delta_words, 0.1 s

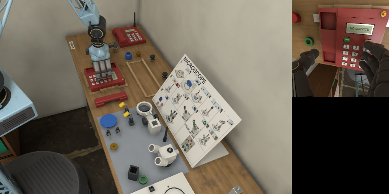R -210 850 1024, -7 98 18, 38 19 -90, 113, tips 0 -69 176, 30 67 178, 0 67 178, -30 67 178. Base. Camera 933, 4 72 69, 100 -5 0

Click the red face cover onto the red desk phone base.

R right 4 down 3 near 6 tipnear 2 tipright 1 close 15t500506500i500489500m500489500r500489500 B500500500
